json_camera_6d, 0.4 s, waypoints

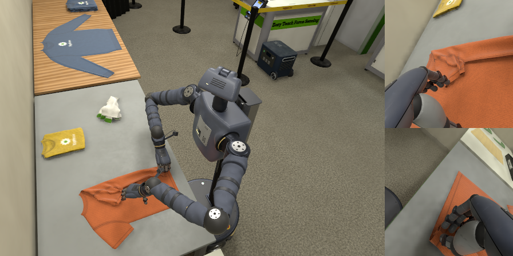R -152 228 1475, -8 71 70, 40 66 -63, 8, tips 15 36 124, 21 58 126, 4 59 125, -12 59 122, -28 61 109. L -270 342 1253, -8 72 69, 92 32 -22, 85, tips 15 1 126, 21 -97 126, 4 -101 125, -13 -99 122, -28 -99 105. Base. Camera 2026, 8 -72 -69
{"right": {"position": [-0.152, 0.228, 1.475], "rotation": [0.913, -0.229, 0.339, 0.401, 0.663, -0.632], "gripper": 0.008, "thumb": [0.015, 0.036, 0.124], "index": [0.021, 0.058, 0.126], "middle": [0.004, 0.059, 0.125], "ring": [-0.012, 0.059, 0.122], "little": [-0.028, 0.061, 0.109]}, "left": {"position": [-0.270, 0.342, 1.253], "rotation": [0.380, -0.620, 0.687, 0.922, 0.317, -0.223], "gripper": 0.085, "thumb": [0.015, 0.001, 0.126], "index": [0.021, -0.097, 0.126], "middle": [0.004, -0.101, 0.125], "ring": [-0.013, -0.099, 0.122], "little": [-0.028, -0.099, 0.105]}, "base": [0.000, 0.000, 0.000]}

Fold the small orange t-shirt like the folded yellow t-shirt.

{"right": {"position": [-0.137, 0.248, 1.462], "rotation": [0.913, -0.228, 0.339, 0.401, 0.663, -0.632], "gripper": 0.008, "thumb": [0.015, 0.035, 0.124], "index": [0.021, 0.059, 0.125], "middle": [0.004, 0.058, 0.124], "ring": [-0.012, 0.059, 0.122], "little": [-0.028, 0.061, 0.109]}, "left": {"position": [-0.278, 0.361, 1.223], "rotation": [0.460, -0.589, 0.665, 0.884, 0.371, -0.283], "gripper": 0.079, "thumb": [0.015, -0.005, 0.125], "index": [0.021, -0.094, 0.126], "middle": [0.004, -0.097, 0.125], "ring": [-0.013, -0.094, 0.122], "little": [-0.028, -0.096, 0.107]}, "base": [0.000, 0.000, 0.000]}
